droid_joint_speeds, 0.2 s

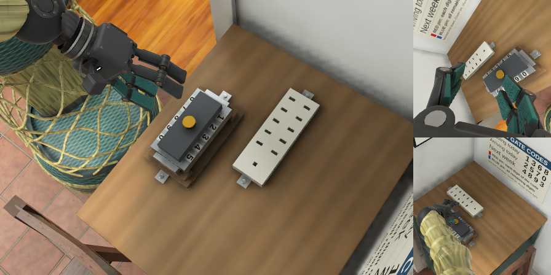R joints 142 14 56 128 74 36 171, 591 160 206, 53 39 -76, -52 -56 -65, 70. Torso joints 593. Camera 954 64 858, -34 14 -93, 62 77 -11

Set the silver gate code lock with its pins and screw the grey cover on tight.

[0.01, -0.02, 0.02, 0.01, 0.01, 0.02, 0.02, 0.38, 0.000]
